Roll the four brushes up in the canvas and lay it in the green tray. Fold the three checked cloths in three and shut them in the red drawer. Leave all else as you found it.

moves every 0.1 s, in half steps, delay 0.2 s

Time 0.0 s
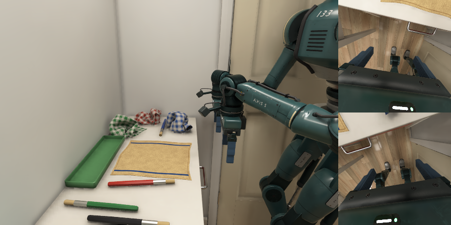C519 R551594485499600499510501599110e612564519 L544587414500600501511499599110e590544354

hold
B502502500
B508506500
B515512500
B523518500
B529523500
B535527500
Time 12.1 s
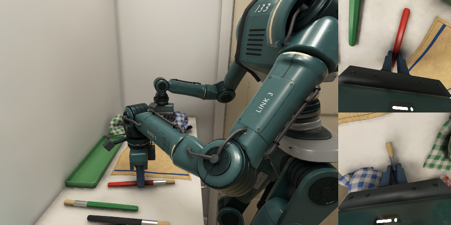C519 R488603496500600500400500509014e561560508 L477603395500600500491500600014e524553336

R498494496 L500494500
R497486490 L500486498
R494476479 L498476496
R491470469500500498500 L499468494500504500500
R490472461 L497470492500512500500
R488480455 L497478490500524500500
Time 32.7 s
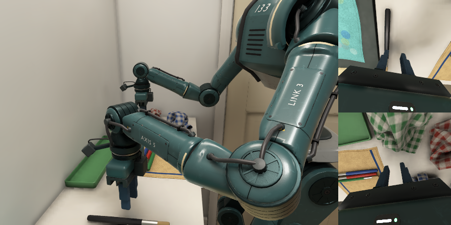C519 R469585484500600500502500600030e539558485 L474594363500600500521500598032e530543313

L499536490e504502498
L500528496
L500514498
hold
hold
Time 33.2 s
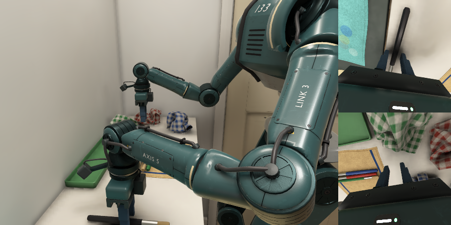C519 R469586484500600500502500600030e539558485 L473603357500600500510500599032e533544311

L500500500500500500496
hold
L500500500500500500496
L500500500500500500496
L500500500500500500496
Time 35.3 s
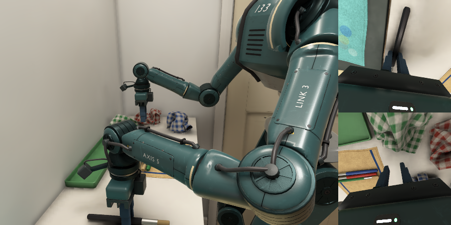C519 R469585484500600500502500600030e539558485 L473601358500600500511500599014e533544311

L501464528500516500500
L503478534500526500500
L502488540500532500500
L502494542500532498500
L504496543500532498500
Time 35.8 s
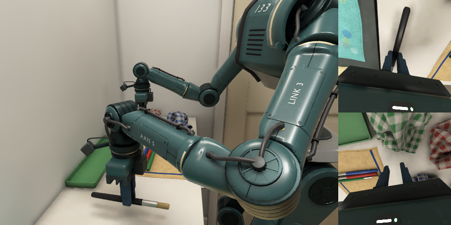C519 R469585484500600500502500600030e539558485 L474593365500600500525500597014e530542313

L504496543500532500500
L504496545500532500500
L504496545500532500500
L504496543502532500500
L504496543502532500500
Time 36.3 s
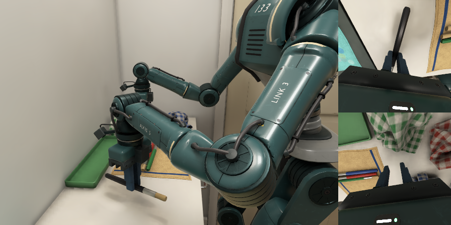C519 R469585484500600500502500600030e539558485 L475591377501600500554500584014e524543319

L504496543500532500500
L504496543500532500500
L502496544500532500500
L504496547500532498500
L503496549500530500500
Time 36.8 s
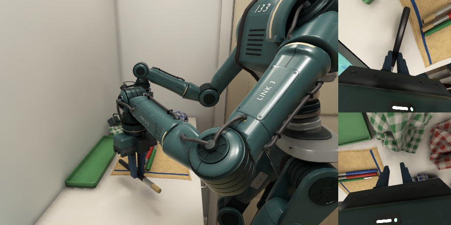C519 R469585484500600500502500600030e539558485 L476590389500600500577500564014e519544326

L505498553500530500500
L506500561500532500500
L506502565502532500500
L505502569502532500500
L507502571500532500500
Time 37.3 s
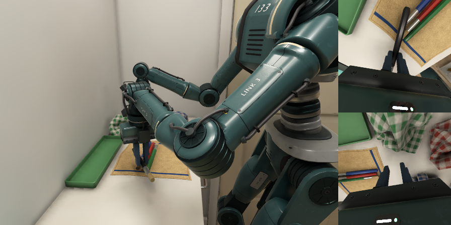C519 R469585484500600500502500600030e539558485 L477590404501600500593500537014e514543337

L507502571500532500500
L505502569502532500500
L505504569502532500500
L506508567500530500500
L505516557500524500500
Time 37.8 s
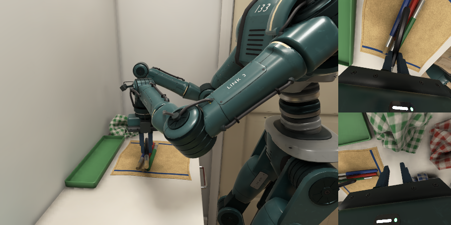C519 R469585484500600500502500600030e539558485 L479590423500600500600500507014e509542352

L506522547500518500500
L503524532500510500500
L502520518
L501512508502500500500
hold
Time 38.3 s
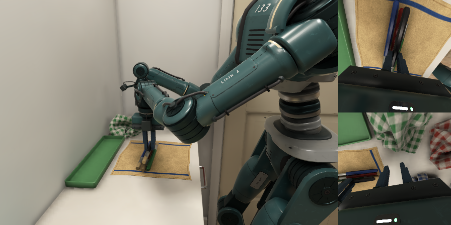C519 R469585484500600500502500600030e539558485 L480596436501600499599499489014e508541366

hold
hold
L502510498
L502520498500502502500
hold
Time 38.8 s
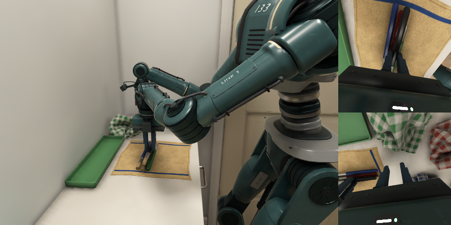C519 R469585484500600500502500600030e539558485 L480597437500600500599500489014e508542367

L500504500500500500500
hold
hold
L500500500500500500518
hold
hold
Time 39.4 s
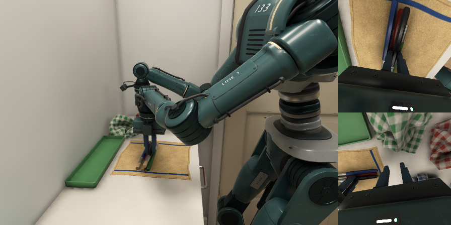C519 R469585484500600500502500600030e539558485 L481599437500600500599500489014e509543367

hold
hold
hold
R500500500500500500515 L498490496500500500513
L497478492
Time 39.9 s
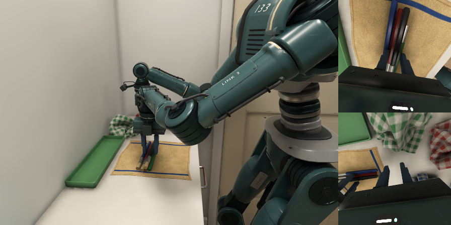C519 R469585484500600500502500600030e539558485 L481599437500600500599500489032e509543367

R500502498 L495470489500494500500
R500502498500502502500 L491470487498488500500
R498504496 L489478485500480500500
R495504493500502500500 L488488481500472500500
R493504491500502500500 L484494480500468500500
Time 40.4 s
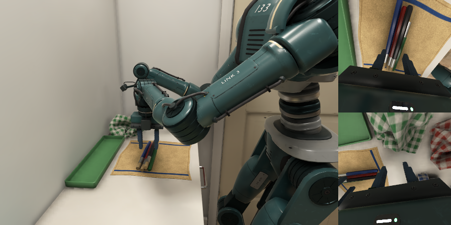C519 R469586483499600500503500600045e539558485 L479593434500600500600500495045e508541364

R493502491500504500500 L484498482500468500500
R495504491 L484498482500468500500e497498490
R495504489500502500500 L484498482500468500500
R493504491500502500500 L484498482500470500500
R493504491500502500500 L486500483500470500500
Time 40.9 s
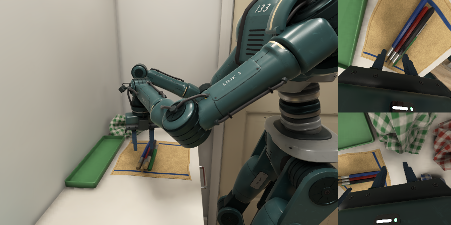C519 R468587481500600500505500600045e538557483 L475591429500600500597500525045e508542361

R495504491500502500500 L484500482500468500500
R495504491500504500500 L484500482498468500500
R493504491 L484498480498468500500
R493504491500502500500 L484498482500470502500
R495504491500502500500 L484498482500470502500
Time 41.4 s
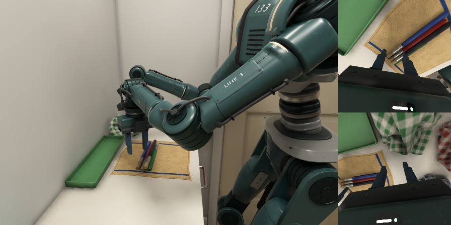C519 R466588479500600500508500600045e537557481 L470591424501600499585500553045e508542359

R495504491500502500500 L486500483500470500500
R493504491500504500500 L484500482500468500500
R493506487 L483500484500468500500
R494506483 L481502488500470500500
R490506481 L481504492500470500500
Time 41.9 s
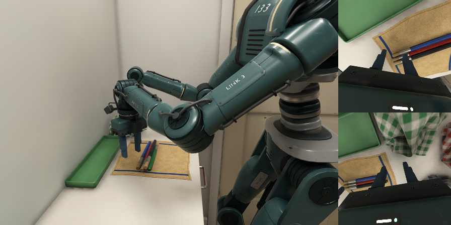C519 R464589476500600500511500599045e535556479 L466591419500600500565500576045e509543358

R488508477 L480504496500468502500
R489510473 L478506496500468502500
R491510473 L478508498500470500500
R489512473 L478508500500470500500
R489514473 L478510500500468502500
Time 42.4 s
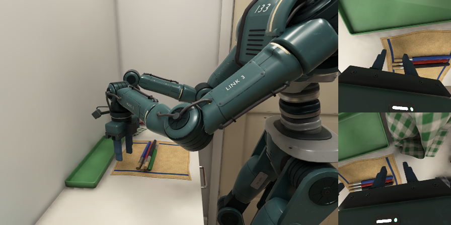C519 R461592470500600500511500599045e534555476 L460592417500600500539500592045e509543359

R491514473 L480514498500470502500
R492522479 L484520498500476500500
R493528485 L488528499500482500500
R497528492 L492528497500490500500
R498522496 L496522500
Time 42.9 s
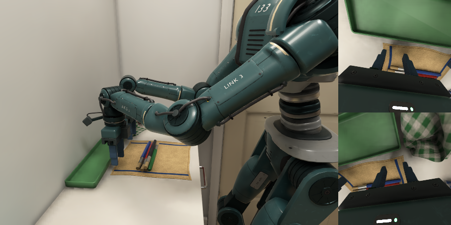C519 R459597463500600500511500599045e532554472 L455597417500600499513500599045e508542364

R500512498
L500504500
hold
hold
R500502500
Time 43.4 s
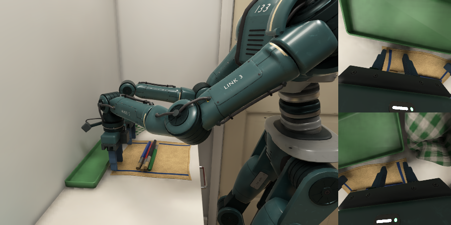C519 R458600462500600500511500599045e532554471 L454601417500600500511500599045e509543365

R500512500 L500510500
R500522498 L500520500502502502500
R500520498 L502520500
R500510500 L500510498
R500508500 L500508498
hold
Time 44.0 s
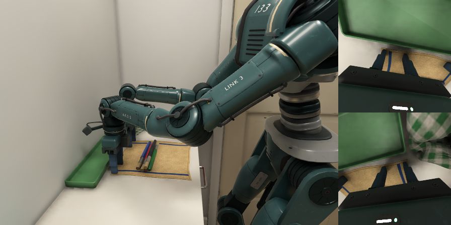C519 R458604462500600500511500599045e532554471 L454603417499600500512500599045e510544365

hold
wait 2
R500508500502500500492 L500508500498498498492
R500506496 L500508502
R500506496500500500492 L502508504500500500500
R500508496500502498492 L502508502498500500492
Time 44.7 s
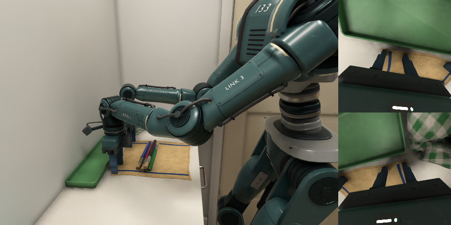C519 R458604461499600500511500599038e532554471 L454603417500600501511499599040e510544366

R500508496500502498492 L502508504
R500508496500500500492 L500508504498500500492
R498506496500500500492 L501508506
R501508494500500498492 L500506502498500500492
R500508496500500498492 L500508504
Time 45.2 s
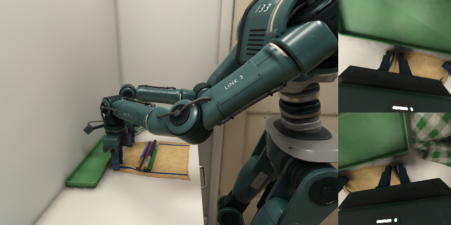C519 R458604460499600500511500599019e532554470 L454603419499600500512500599022e510543367

R500506498500500498494 L500508500500500498494
R500506500500500500496
R500508502502500500497 L500506496498498500497
L500508496
R502508504500500498497 L500508496498500500497
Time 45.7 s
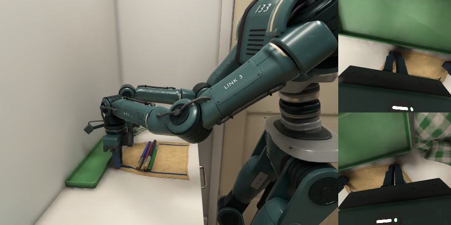C519 R458604459499600500511500599003e532554469 L454603420500600501512499599005e510543368

hold
hold
R504504504502500502500 L501504494500500502500
R504498504501500506500 L503498494499500506500
R506490503503500512500 L505490494499498510500
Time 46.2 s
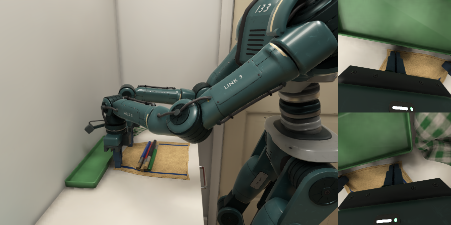C519 R458604459499600500511500599002e532553469 L454603420499600501512499599002e510543368

R508482503504500516500 L507482495498498516500
R510476503504502518500 L509478495500500518500
R510474503504502518500 L508478497500500518500
R512478501504500518500 L510480497500500520500
R512480501502500520500 L512480497500500520500
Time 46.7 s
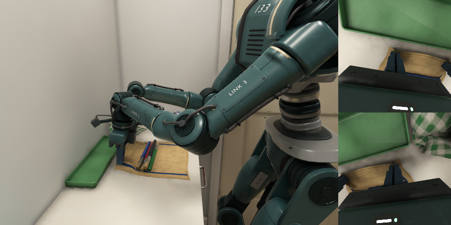C519 R460599458486599502511500599002e539559470 L456599420486599502511500599002e512547362

R514480501502500520500 L515480495502500520500
R514482501504500520500 L515482495502500520500
R516484502504500520500 L514486497502500520500
R516486502502500520500 L516488498500498518500
R516488502502500520500 L518486496500500520500
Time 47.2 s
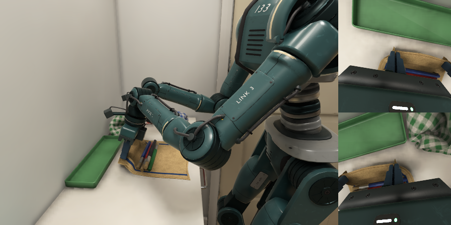C519 R464594458467594504511500599002e550565471 L460594420467594504511500599002e517551354

R518490500504502520500 L518488496502500520500
R520490500504502520500 L518492496502500520500
R522492500502500520500 L520494496502500520500
R522496502502500520500 L522494496502500520500
R522498500504500520500 L522496496500500520500
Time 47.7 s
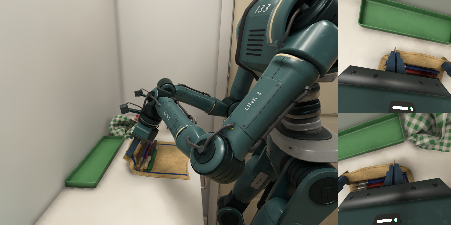C519 R469591457450586506511500599002e562569473 L465591419450586506511500599002e522555348

R524500500504500518500 L524500496500500520500e518506482
R524502500502502518500 L524502496502500518500
R526504500502502520500 L526504497502500518500
R526506500502500520500 L524506496500500518500
R524510500504500518500 L524508496500500518500
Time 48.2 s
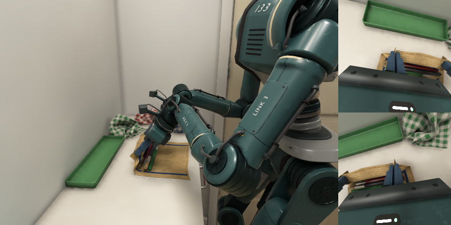C519 R475590457435575508511500599002e577571476 L472590418435575507511500599002e528557342

R524512500504500518500 L525510494502500520500
R522512500502500518500e549494513 L523512494502498520500
R520510500502500518500e540494518 L520512496500498516500
R516510502503500514500e526494521 L514510497501500512500
R510508501501500508500e514496517 L508508497501500508500
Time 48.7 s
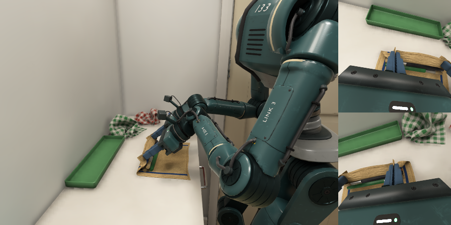C519 R482593456422562509511500599002e592570478 L478593418422562508511500599002e535561339

Re505498511 L504504498500500504500
R502502502
hold
hold
R506504501502502502500e503498506 L506504499
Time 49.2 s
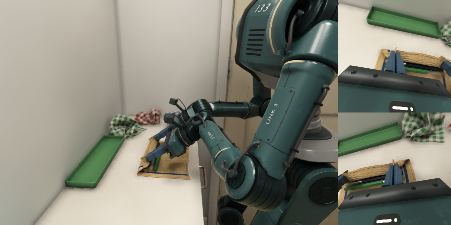C519 R484594456419558509510500599002e596569482 L480594417419558509511500599002e537561338

R510506501e505498513 L514508499
R512508501e507496515 L516510500500500502500
R514508499e507496513 L514508499
R510506499500502500500e505498509 L510504499
Re502500502
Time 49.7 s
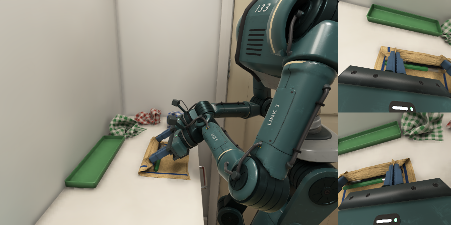C519 R486595455418557510511499599002e597569484 L483595417418557509511501599002e539562338

hold
hold
R500500500500500500523 L498500500502498500523
hold
L500500500500500500500
hold
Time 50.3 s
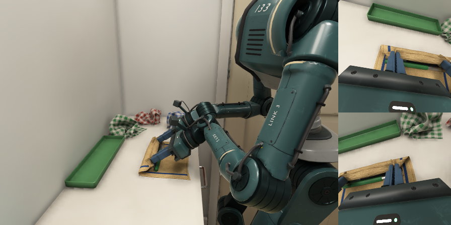C519 R487596455418557510512499599008e597569485 L484596417418557509511500599004e540562337

hold
hold
hold
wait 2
R504498498498500498500 L506498501500500498500
R510496499498500496500 L512496499500500496500
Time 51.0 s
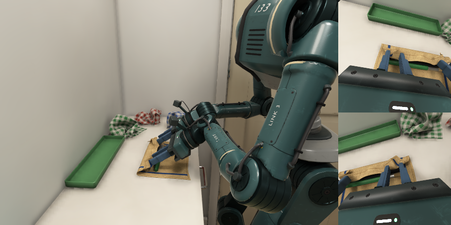C519 R487596455418557510512499599025e597569485 L484596417418557509511500599025e540562337

R518492500499498494500 L520492498499500494500
R524488498499498492500 L524488496499500492500
R522484498497500488500 L522484496499502488500
R518482500498500484500 L518482496498500482500e490496499
R514482499498500482500 L514482497498500480500
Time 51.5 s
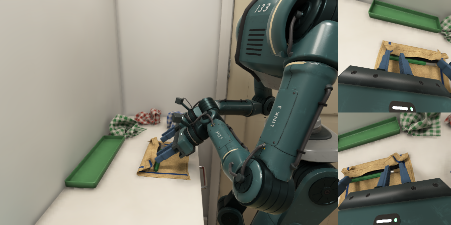C519 R492593455422562508511500599025e599568486 L488593417422562509511500599025e541563337

R512482499498500482500 L512482499498500482500
R510484499500500484500 L510486497497500486500
R506490501499500490500 L506490499499500490500
R502494500498500496500 L502494500
R500498500500500498500
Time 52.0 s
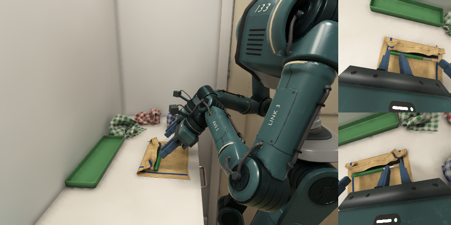C519 R495589455432573507511500599025e596569485 L492589416433574508511500599025e539562338

hold
hold
R494500501498500496520 L494500501498500496520
R488500501499500490500 L488498501499500490500
R478498500500502484500 L480498500498498484500
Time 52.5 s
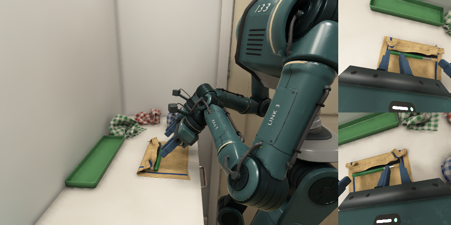C519 R495588455434575507511500599025e595569485 L492588416434575508511500599025e538562338

R474496500498500480500 L474498500498498480500
R470494499496500476500 L468496501496500476500
R468494499497500474500 L468494503497500474500
R466494499497500474500 L468494503497498474500
R466496499497500474500 L466496501497500474500
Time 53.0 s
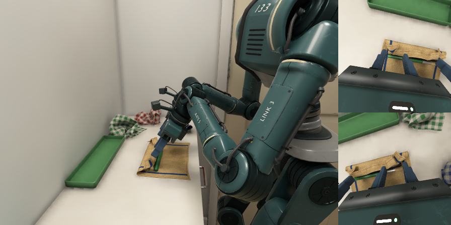C519 R488587455449586505511500599045e581571480 L485587416449586505511500599045e533560342

R468498501498500474500 L466500501497500474500
R466502503498500474500 L464504503498500474500
R464506503497500474500 L463506505498500474500
R464508503497500474500 L464508503497498474500
R465508505497500474500 L464508503497498474500
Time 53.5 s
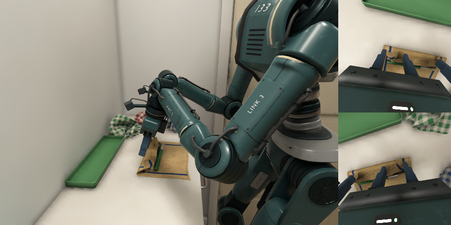C519 R479588455472596503511500599045e560568474 L476587417472596503511500599045e525557350

R465508505497500474500 L464510503498500474500
R470512503497500474500 L470514503498500476500
R474520503498500476500 L474520503496500476500
R482530502498500480500 L482530502498500480500
R490534501498500484500 L490534501500500484500
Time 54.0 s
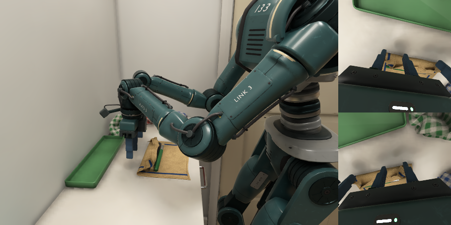C519 R469591456498600500511500599045e541560471 L466591418498600500510500599045e516550359

R496530500499500488500 L494530499499500488500
R498522500499500492500 L498522500499500492500
L498512500
R500502500
L500500500
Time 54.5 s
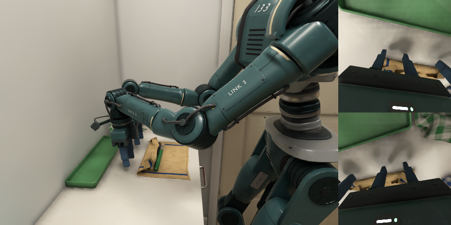C519 R467598456511599499511500599045e534555470 L464598418511599499510500599045e513547366

hold
hold
R502500500 L504500498
R508500501 L510500499
R514500499 L514500499
R520502498 L520502498
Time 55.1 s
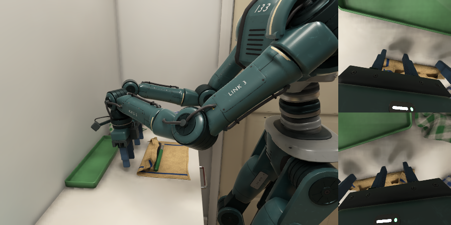C519 R468598456510599498511500599045e534555470 L465598418510599499510500599045e513547366

R522502496 L524502496e508510483
R524500496502500500500 L524500496
R524500498 L526500497
R524502498 L526502498
R524502496 L524502498
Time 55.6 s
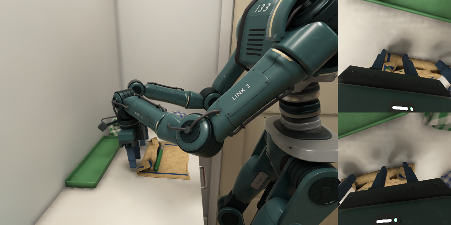C519 R473598456510599499511500599045e539559470 L470598417510599499510500599045e515550363

R526500497500500502500 L524500496
R524500496 L526500497500502502500
R524500496500500502500 L526500498
R524500498500500502500 L524500498502500502500
R524500498500500502500 L524500498502500502500
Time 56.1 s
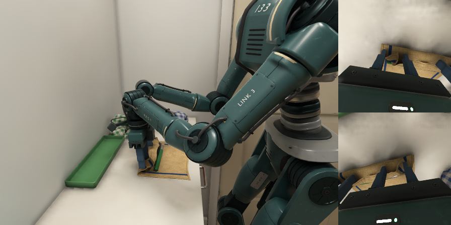C519 R480599455509600499511500599045e545562470 L478599417509600499511500599045e519553359

R524500496500500502500 L524500496500500504500
R524500496502500504500 L524500496
R524502498 L524500496500500502500
R524502498500500502500 L524500498502500504500
R524502498500500504500 L524502498502500504500
